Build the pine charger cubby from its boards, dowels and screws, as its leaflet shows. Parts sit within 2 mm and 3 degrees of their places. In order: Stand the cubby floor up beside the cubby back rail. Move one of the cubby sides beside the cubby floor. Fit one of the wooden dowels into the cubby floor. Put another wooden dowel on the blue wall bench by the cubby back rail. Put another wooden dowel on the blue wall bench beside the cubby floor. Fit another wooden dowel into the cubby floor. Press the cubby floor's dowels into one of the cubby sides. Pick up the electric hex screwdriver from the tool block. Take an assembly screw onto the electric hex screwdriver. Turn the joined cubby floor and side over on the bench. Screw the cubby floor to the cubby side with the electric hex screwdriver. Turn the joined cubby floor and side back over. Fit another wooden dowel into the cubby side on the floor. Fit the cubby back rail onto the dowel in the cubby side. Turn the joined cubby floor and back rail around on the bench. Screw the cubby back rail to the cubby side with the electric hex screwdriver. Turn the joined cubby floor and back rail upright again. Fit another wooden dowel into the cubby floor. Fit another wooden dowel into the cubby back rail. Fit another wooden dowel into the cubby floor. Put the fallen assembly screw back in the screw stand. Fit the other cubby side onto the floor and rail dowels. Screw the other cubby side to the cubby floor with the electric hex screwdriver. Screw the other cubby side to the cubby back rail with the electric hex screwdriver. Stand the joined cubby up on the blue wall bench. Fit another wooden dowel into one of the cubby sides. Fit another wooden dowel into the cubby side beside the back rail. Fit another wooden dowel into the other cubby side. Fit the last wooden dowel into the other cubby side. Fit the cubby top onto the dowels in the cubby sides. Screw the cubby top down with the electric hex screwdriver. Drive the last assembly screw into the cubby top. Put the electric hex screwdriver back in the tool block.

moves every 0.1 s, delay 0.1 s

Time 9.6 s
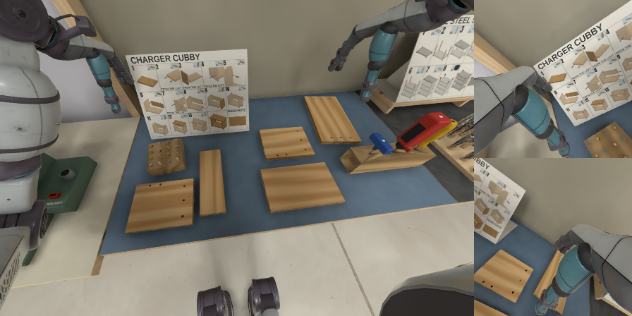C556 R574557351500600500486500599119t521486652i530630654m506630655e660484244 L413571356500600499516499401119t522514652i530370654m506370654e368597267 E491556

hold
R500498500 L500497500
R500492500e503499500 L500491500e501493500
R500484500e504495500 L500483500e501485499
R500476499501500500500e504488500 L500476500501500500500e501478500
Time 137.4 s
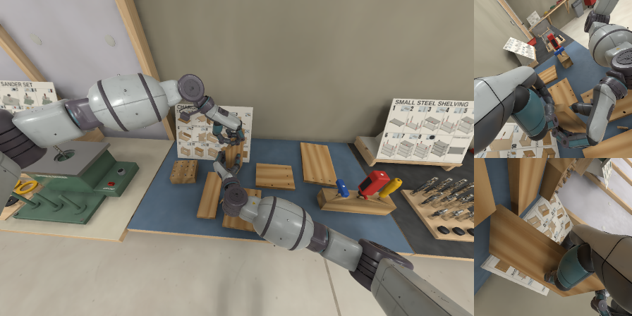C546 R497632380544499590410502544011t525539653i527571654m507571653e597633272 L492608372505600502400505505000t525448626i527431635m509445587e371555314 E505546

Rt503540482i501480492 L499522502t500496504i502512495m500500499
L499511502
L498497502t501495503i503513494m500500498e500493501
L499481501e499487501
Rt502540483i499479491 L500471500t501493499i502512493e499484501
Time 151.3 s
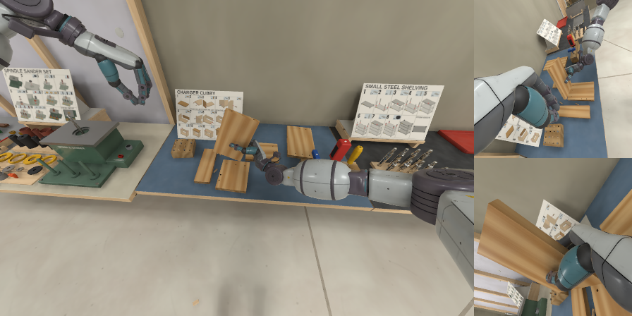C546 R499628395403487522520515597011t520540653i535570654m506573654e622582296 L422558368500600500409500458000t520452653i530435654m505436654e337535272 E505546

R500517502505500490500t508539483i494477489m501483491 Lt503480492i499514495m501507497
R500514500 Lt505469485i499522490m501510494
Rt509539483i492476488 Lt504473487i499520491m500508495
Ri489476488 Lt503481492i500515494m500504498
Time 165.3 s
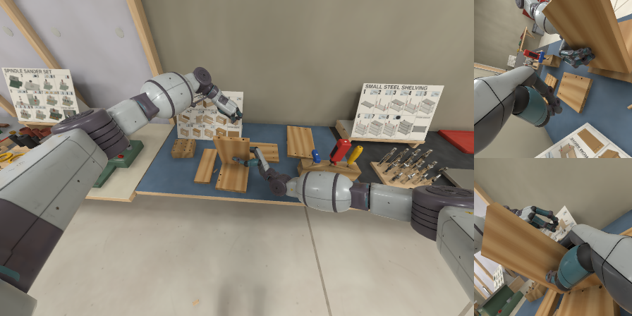C546 R501640387403509522519473594012t521540653i532571654m507573653e624592290 L495617432527587542417500555000t520437646i534445651m504437654e408565331 E505546

Rt506539483 Lt498513504i500492503m501499501
Lt498513504i501493503m500499501
R500502499500501500500 Lt497512503i502493502
R500504498 Lt497513503i503493502
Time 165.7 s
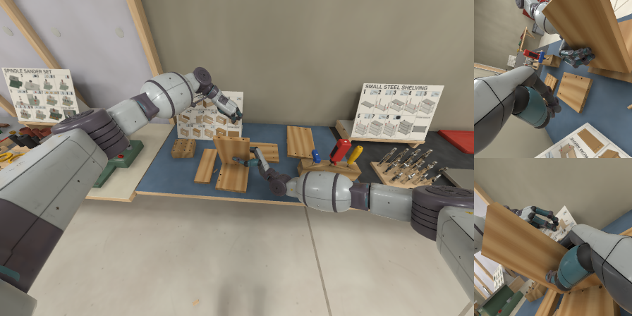C546 R501640387403509522519473594012t522540653i532571654m507573653e624592290 L495617432527587542417500555000t519439646i533441653m505436654e408565331 E505546

R500505499 Lt497512503
R501502503 Li503492503
R501502505
R501502506 Lt498499499i499503499m500502499
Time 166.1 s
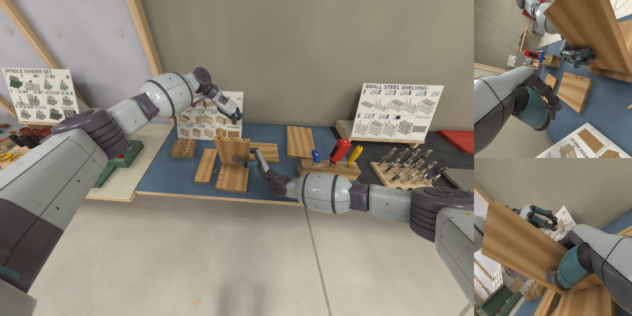C546 R502642387403509523520473594012t522540653i532571654m507573653e623593290 L495617432527587542417500555000t518447648i535435655m505435655e408565331 E505546

R501502507 Lt502481493i497515495m501507496
R501502508 Lt506467485i496523489m502512493
R501502508 Lt505472487i496518491
R501502508 Lt503483492i500510495m501509495
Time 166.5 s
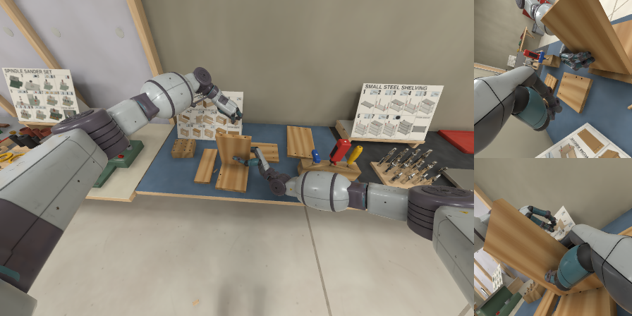C546 R502642389403509522519473594011t524540653i532572654m507572653e622592291 L495617432527587542417500555000t517442646i532444653m504436655e408565331 E505546

R501503508 Lt505490495i506505498m501508496
R501503508 Lt504496498i505500501m501505498
R501503507 Lt501504501i500492504m501502500
R501504507i497474488m500489495 Lt500510503i500489504m501500500
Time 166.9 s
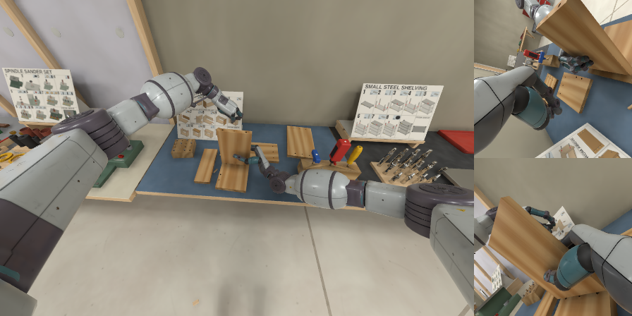C546 R503642392403509522519473594011t526540653i532572654m507570653e621592292 L495617432527587542417500555000t516442646i534447651m504434655e408565331 E505546

hold
Rt500538483i499474488
Lt501497500i499503499m501503499
Rt498537484i505475489 Lt504480493i498514494m501508496
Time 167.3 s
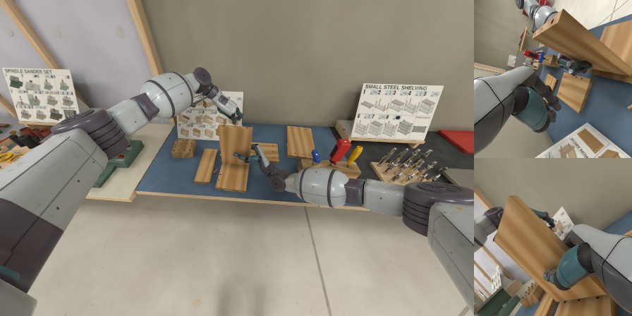C546 R503641394403509523519473594010t527541653i524573654m506570653e621592293 L495617432527587542417500555000t516450649i533436655m504435655e408565331 E505546

R500504500 Lt507467486i497522489m501512494
R500500500 Lt506471487m501511494
R500495501t494537483i498474488 Lt504482492i499511495m502508496
R500491500 Lt506489495i505507497m503506497
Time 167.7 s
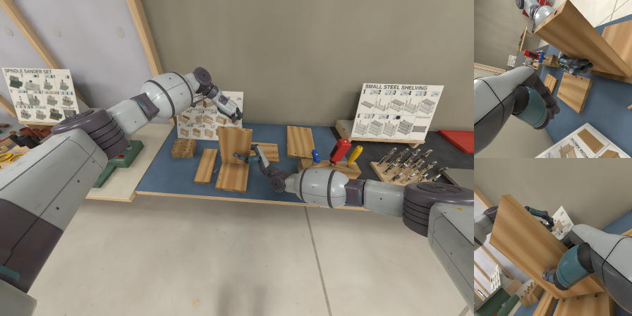C546 R503642394403509523520473594011t528540653i533572654m507570653e621592292 L495617432527587542417500555000t514442647i527442652m503436654e408565331 E505546

R500491500e503494502 Lt504496498i504502500m502504499
R500494499t498539483i496477489m500486493 Lt501504501i499492504m501502500
Lt500510503i499489505m500500501
Li500492503
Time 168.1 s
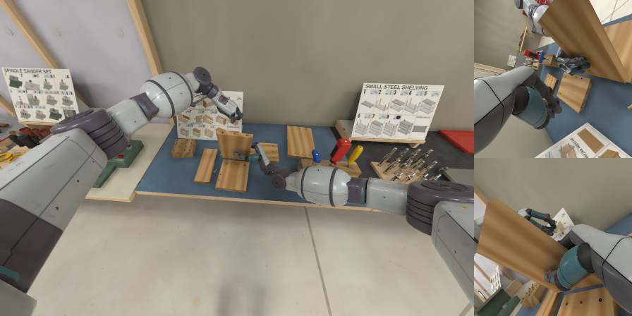C546 R503639394403509523520473594012t523540653i530571654m506573654e622590293 L495617432527587542417500555000t517442647i533444653m504435655e408564331 E505546

hold
R500499499 Lt501503501i500499500m500500499
R499499495500499502500 Lt503487496i498509496m501505497
R497499490501497503500 Lt505472489i496519490m502510494
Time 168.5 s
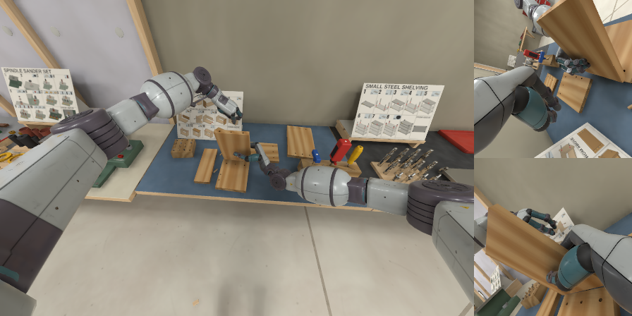C546 R503639393403509523520473594011t520540653i524571653m506572653e622590292 L495617432527587542417500555000t518451650i533436655m504435656e408564330 E505546

R496500486501496504500 Lt506466484i497522488m502512493
R496499487501497504500 Lt505475488i500517491m501509495
R498500492500498503500 Lt506483492i505514494m501507496
R499499497 Lt506490495i506509497m501504498
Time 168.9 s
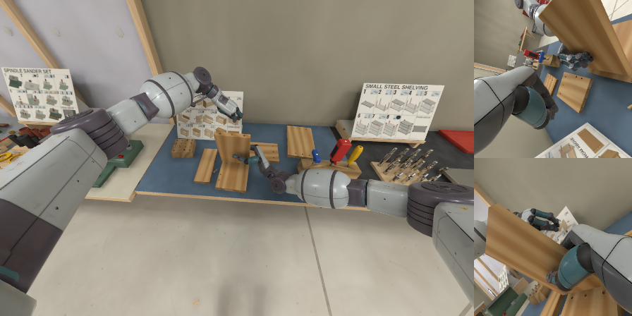C546 R501638389402504519517473595011t520540653i524571653m506572653e622591292 L495617432527587542417500555000t515444648i525438654m504436654e408564330 E505546

Lt505497498i506504499m501502499
Lt501506501i500496502m500499500
Lt500508502i500494503m500498501
R500503500500500499500 Li500495502m500499501
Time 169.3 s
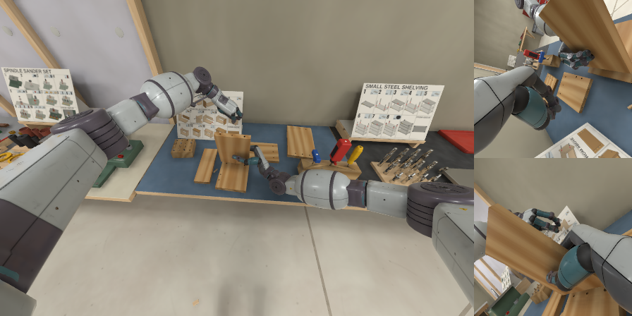C546 R501638388402503518517473595011t520540653i524571653m506572653e622591292 L495617432527587542417500555000t518445648i533440654m504435654e408564330 E505546

R500506500500501498500
R500508499t502538484 Lt502488496i498509496m501505497
R500506500 Lt505473489i498519491m501510494
R501504502 Lt506466485i497523488m502513493
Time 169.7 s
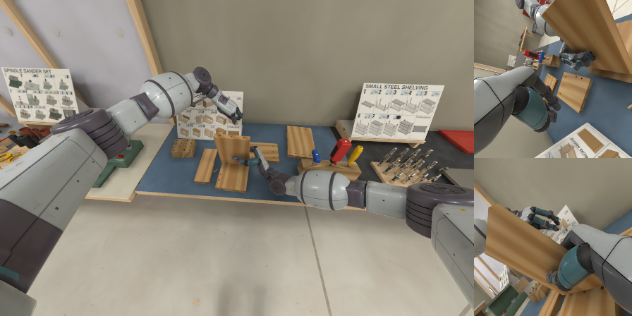C546 R501640388402505519517472595011t520540653i524571653m506572653e622592291 L495617432527587542417500555000t518449649i533437655m504435655e408564330 E505546

R501503504 Lt505477490i494514493m501509496
R501504506499500499500 Lt502491496i497504498m502506497
R501504507 Lt502499499i501503499m502504498
R501504508 Lt501506501i502499501m502502499
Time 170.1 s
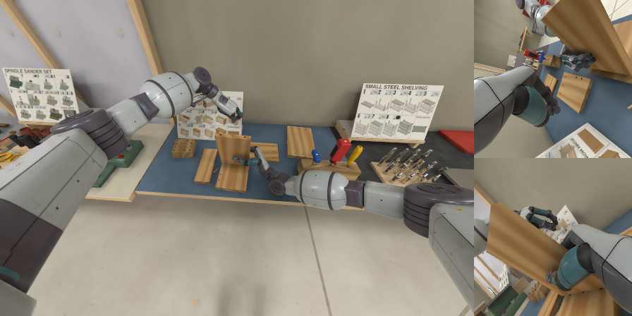C546 R501641390402505519517473595011t521540653i525571653m506572653e621592293 L495617432527587542417500555000t518435645i531443652m503437654e408565331 E505546

R501505508 Lt499512503i500493503m501500500
R501505508 Lt498515504i501492503m501499501
R501505508t498538483i504475489 Lt497514504i502492503
R501505508e495498505 Li503492503
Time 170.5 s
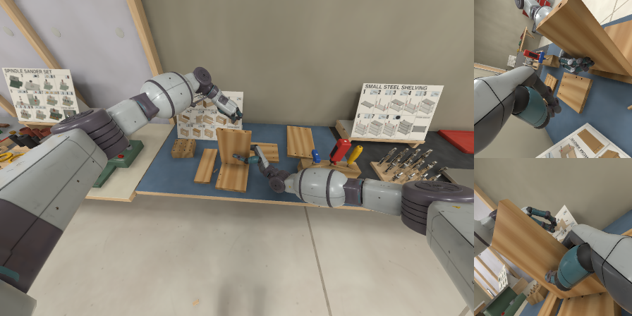C546 R502641392402505519517473595011t523540653i524572653m506570653e620591294 L495617432527587542417500555000t519438645i532443653m504437654e408565331 E505546

R501505508 Li503491503m500499501
Rt493538483i500476489m501490495 Lt496513504
hold
Ri497480491m501486494
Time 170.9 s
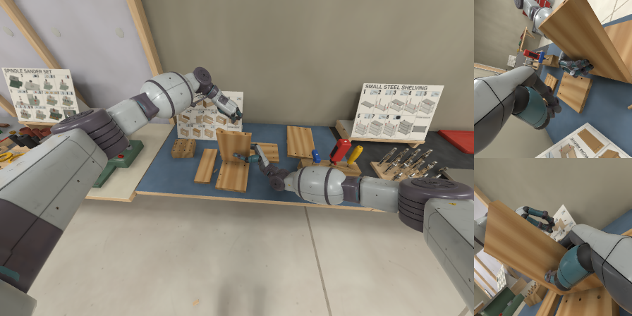C546 R502642395402506519517473595011t522540653i532571654m506572653e618591295 L495617432527587542417500555000t519439645i533442653m505437654e408565331 E505546

Rt503538484i494485494m501481492
Rt508537485i495488495m500478490
Rt512536486i498486494
Ri499484493 Lm500498501
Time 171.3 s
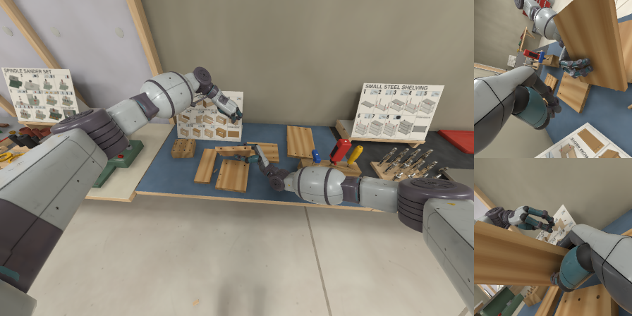C546 R502642395402506519517473595011t510541651i531568653m506577655e618591295 L495617432527587542417500555000t519439645i533442653m505437654e408564331 E505546

R500499500t513537485
hold
Rt513538484
hold
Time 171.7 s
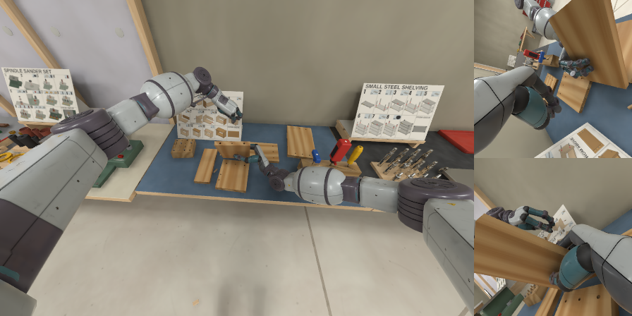C546 R502642395402506519517473595011t513540652i532568653m504575655e618591295 L495617432527587542417500555000t519439645i533442653m504436654e408564330 E505546

hold
Rt514539484i497483492
R500498500
R500495500
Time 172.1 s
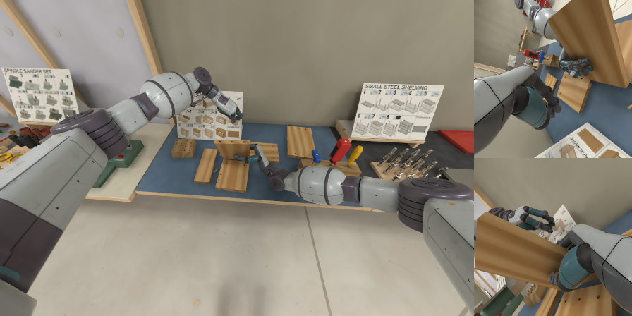C546 R502642395402506519517473595011t514540652i531569653m504575655e618591295 L495617432527587542417500555000t519439645i533442653m504436654e408564330 E505546

R499492500t514539484i499481491
R499491499
R500492499
R501495500
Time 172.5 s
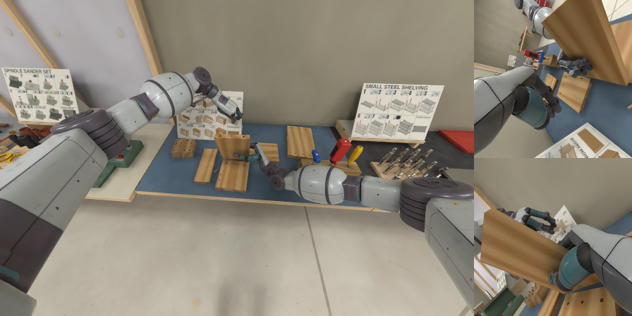C546 R502640395402506519517473595011t516540652i530570653m504573654e619590295 L495617432527587542417500555000t519439645i533442653m504436654e408564330 E505546

hold
Rt514539483i500479491
hold
R500498499t514537485i499481492m503484491
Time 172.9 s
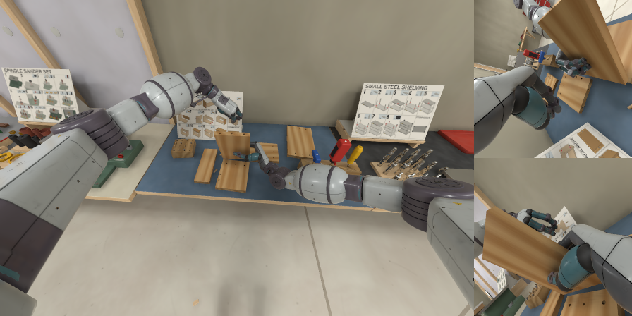C546 R502639395402506519517473595011t517540653i530570654m504573654e620589295 L495617432527587542417500555000t519439645i533442653m504436654e408564330 E505546

R500493499t512532488i496485493m502486492
R500489500t512529490i496487495m502487493
R500486500t511526491i498488495m501489494
R500487499499500501500t509524492i500488496m501491496
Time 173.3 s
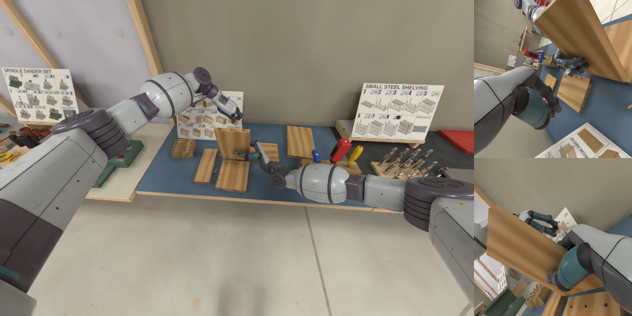C546 R502636395402506519517473595012t520539653i530572654m505571653e621589294 L495617432527587542417500555000t519439645i533442653m504436654e408564330 E505546

R500491500496501501500t506523493m500493497
R500496499494502501500t504522493m500494497
R500499499493502501500t503521494i499487496
R500501499493502501500i499488496
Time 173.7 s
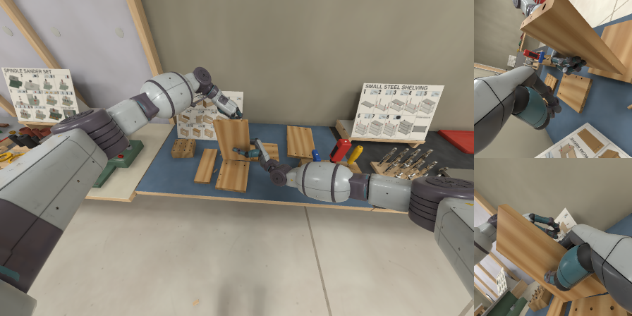C546 R502633395402506520518478596012t525539653i530573654m506569652e623588293 L495617432527587542417500555000t519439645i533442653m504436654e408565330 E505546

R500501499493502502500t503520494m501495498e503499498
R500501499493503502500
R500501500493503501500
R500501499493502501500t503520494 Lm499498501
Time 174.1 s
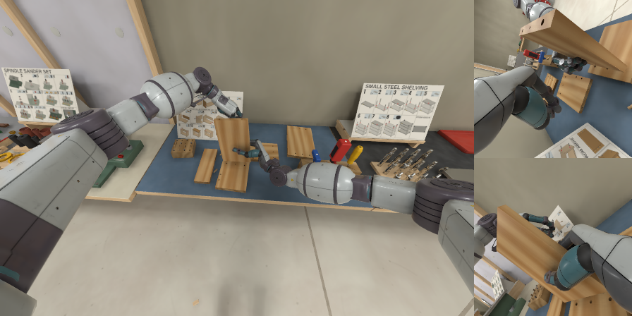C546 R502634394403506523522488597012t524539654i530573655m506569653e624588292 L495617432527587542417500555000t519439645i533442653m504436654e408564330 E505546

R500502499492502501500
R500502499493502501500t502520494
hold
hold
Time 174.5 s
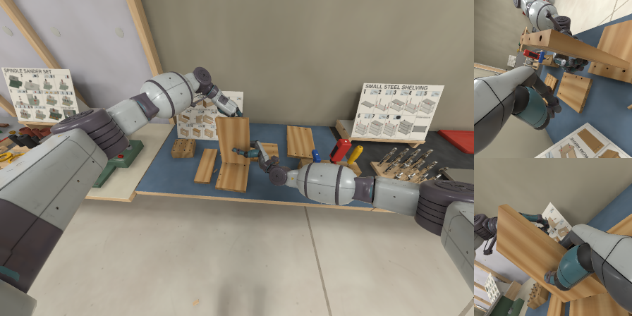C546 R502634394403506525525498597012t524539653i530573655m507570653e625588291 L495617432527587542417500555000t519439645i533442653m504437654e408564330 E505546

Li499499501
Lt502487496i498511497m501505498
Rt502522493i500487495 Lt505472488i496520491m502510494
R500500499501499501500t502524492i500486494m500494497 Lt507466485i496524488m502512493
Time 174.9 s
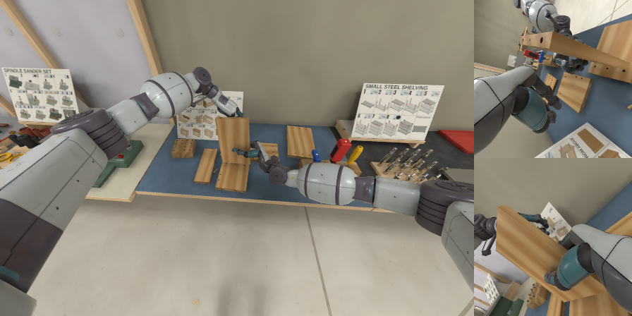C546 R502635394404507525525499597012t524539653i530573655m507570653e625588291 L495617432527587542417500555000t516449648i535436656m504435655e408564330 E505546

R500501499502498502500 Lt505477489i495512493m502510494
R500502500502498503500 Lt502488494i498504498m503508496
R500501501503498503500i499486495 Lt503495497i503504499m503507497
R500500500503498503500 Lt504500500i506499502m504508497
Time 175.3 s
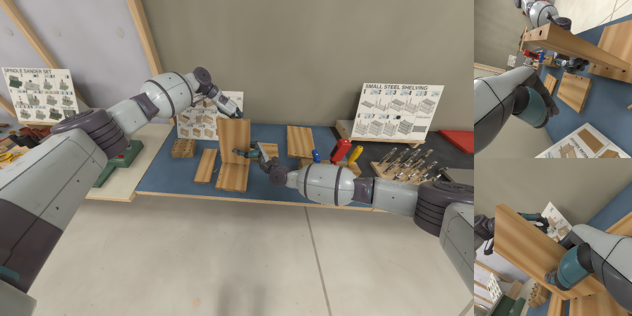C546 R502635394403504524524498597012t523539653i530573654m506570653e625589291 L495617432527587542417500555000t514438645i527446651m501432656e408564331 E505546

R500501500503498503500 Lt500508502i502493503m502505498
R499501499502499503500 Lt498513504i501489504m501502500
R499502499502499502500 Lt498512503i502490503
R500502500502498502500 Lt498511503
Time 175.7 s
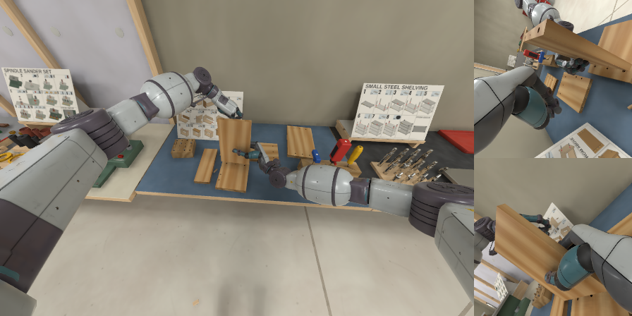C546 R502635394402499521521495598012t523539653i529573654m506570653e623590291 L495617432527587542417500555000t518440645i532444652m504434655e408564330 E505546

R500501500503498503500 Lt498511503m501502499
R500501500503498503500 Li500497501
R500502500503498502500 Lt502487496i498510497m501506497
R500501500502498502500t502524492 Lt505472489i495521491m501510494
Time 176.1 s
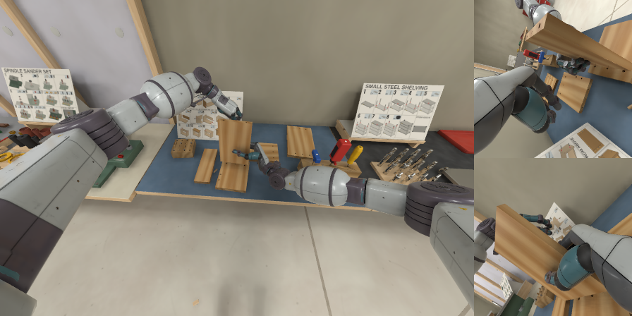C546 R502636394402496519519492598012t523539653i529573654m506570653e621591292 L495617432527587542417500555000t516450648i535435655m505435655e408564330 E505546

R499501499502498502500 Lt506466485i496523489m501513493
Lt504477490i500515492m501510495
Lt506485493i506510496m503508496
R500499500500500501500 Lt505492496i507505498m503505497
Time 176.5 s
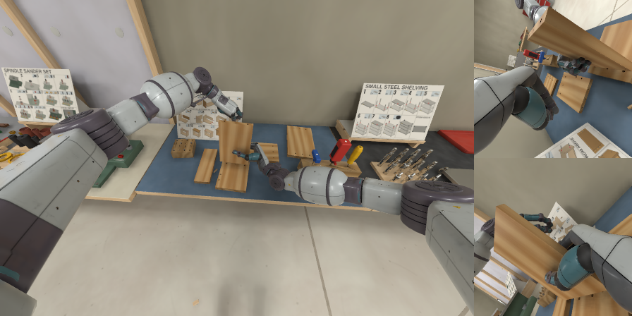C546 R502637394402493516517489598012t522539653i529573654m506570653e620591293 L495617432527587542417500555000t513443647i526441653m502436655e408564330 E505546

Lt503499499i507501501m502503499
Lt500507501i501493503m500501500
Lt500509502i500491503m501500500
Lm501500500
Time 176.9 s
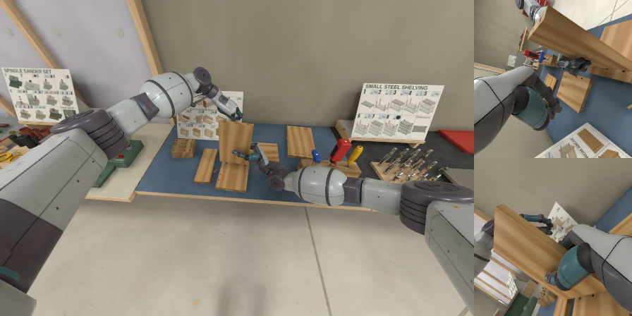C546 R502637394402492516517490598012t522539653i529573654m506570653e619592294 L495617432527587542417500555000t516444647i534441654m504435655e408564330 E505546

R501499501 Lt500497499i498503499m500502499
Lt503480493i498512495m500508496
R501500501t501524492 Lt506466485i498520489m501512493
Lt505473488i498516491
